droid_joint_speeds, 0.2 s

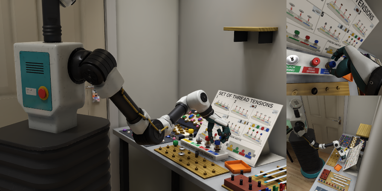R joints 29 16 76 -11 -79 45, 559 -428 85, 0 1 -100, 64 -76 -1, 33, tips 15 23 125, 24 70 125, 6 71 125, -10 40 66, -21 39 60. Torso joints 422. Base. Camera -954 -917 617, 85 49 -20, 50 -87 -1

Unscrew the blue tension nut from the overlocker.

[-0.02, 0.00, -0.02, -0.01, 0.03, 0.01, 0.66, 0.000, 0.000, 0.000, 0.000, 0.000, 0.000, 0.000, 0.000, 0.000, 0.000, 0.000, 0.000, 0.000, 0.000, 0.000, 0.000, 0.000, 0.000, 0.00]
